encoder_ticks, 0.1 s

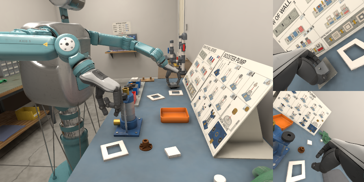R joints 87 100 -85 123 63 -55 47, 422 -472 154, 0 1 -100, 97 -25 0, 10, tips 15 29 124, 16 64 125, 6 43 74. L joints 85 34 -96 75 47 -57 70, 654 231 35, 0 0 -100, -98 -21 0, 40, tips 15 -19 124, 21 -75 125, 4 -75 125. Torso joints 274. Base. Camera 580 -957 382, -14 94 -31, 99 13 -7
3042,3190,1082,3446,2760,1418,2580,10,15,29,124,16,64,125,6,43,74,3021,2431,958,2898,2579,1399,2848,40,15,-19,124,21,-75,125,4,-75,125,274,0,0,2048

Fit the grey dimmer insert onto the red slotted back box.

3041,3189,1082,3445,2759,1418,2581,10,15,29,125,15,65,126,6,44,74,3026,2432,953,2900,2583,1398,2849,25,16,-38,120,20,-63,123,4,-67,123,274,0,0,2048
